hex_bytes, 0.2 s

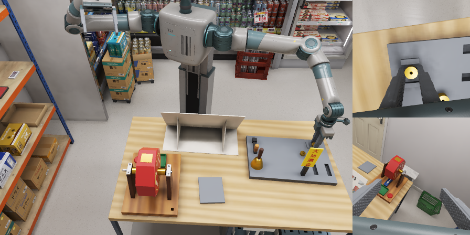R -360 605 1139, 18 51 -84, -93 -20 -32, 128. L 719 1175 912, 0 100 -1, -5 -1 -100, 27. Base. Camera 1216, -2 72 69, 100 3 0

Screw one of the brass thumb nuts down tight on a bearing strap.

8008008008008008000008067F8800800800800FF2800800800
